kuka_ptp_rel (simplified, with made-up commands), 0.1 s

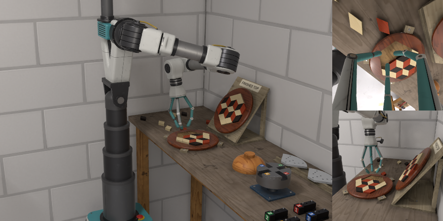R joints 76 26 -105 119 -116 89 -19, 319 -61 858, 9 -17 -98, 43 -88 19, 42, tips 0 -28 199, 24 14 199, -23 13 199. Torso joints 440. Base. Camera -618 -1912 1596, 40 87 -30, 91 -42 0

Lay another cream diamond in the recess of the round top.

PTP_REL {A1 -0.64, A2 -1.86, A3 0.91, A4 -1.57, A5 0.92, A6 -0.76, A7 1.22}
GRIP(41.9)
